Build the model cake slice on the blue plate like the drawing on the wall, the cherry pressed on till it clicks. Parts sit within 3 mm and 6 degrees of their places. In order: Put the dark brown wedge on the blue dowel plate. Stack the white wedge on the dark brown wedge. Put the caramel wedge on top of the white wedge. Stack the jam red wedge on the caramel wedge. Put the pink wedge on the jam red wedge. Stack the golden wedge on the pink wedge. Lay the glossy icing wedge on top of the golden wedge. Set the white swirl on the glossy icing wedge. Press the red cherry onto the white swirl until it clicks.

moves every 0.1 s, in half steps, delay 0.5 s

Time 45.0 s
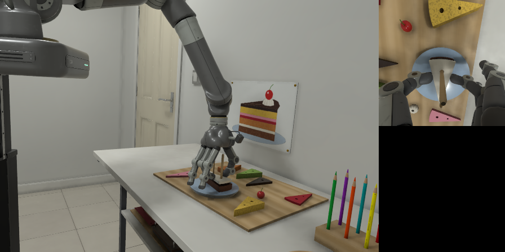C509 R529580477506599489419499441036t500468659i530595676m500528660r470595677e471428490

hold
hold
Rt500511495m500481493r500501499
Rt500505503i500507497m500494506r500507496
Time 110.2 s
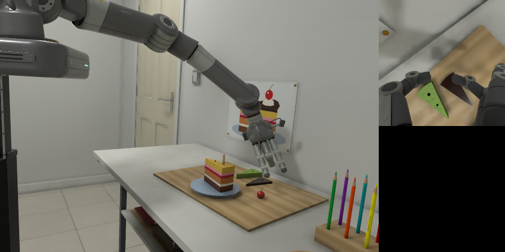C509 R585575514542591497485504401045t500464659i530622659m500532660r470621660e473462495

hold
Rr500501500
R501500507
R503502520503498499500
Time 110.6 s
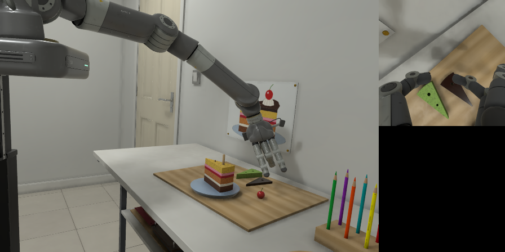C509 R585575514542591497485504401045t500465658i530623658m500533660r470625657e473462495

R505504537
R507506557505500498500
R508508559505500498500
R505508544
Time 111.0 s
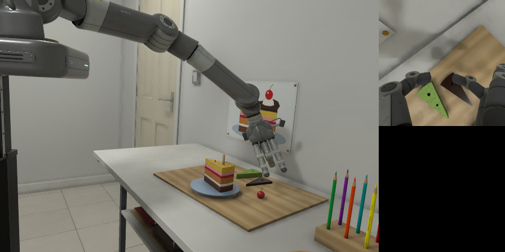C509 R585575514542591497485504401045t500465658i530623659m500533660r470626656e473462495

R506508531503500499500
R505508528504500500500
R507508529505500498500
R504508525e521562445
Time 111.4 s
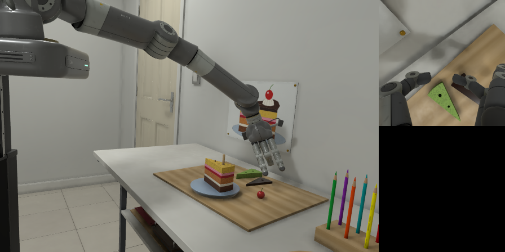C509 R586576524543590500486507401045t500465658i530623659m500533660r470625657e473468494

R498508515503498499500e519556444
R498504503e513530468
hold
hold
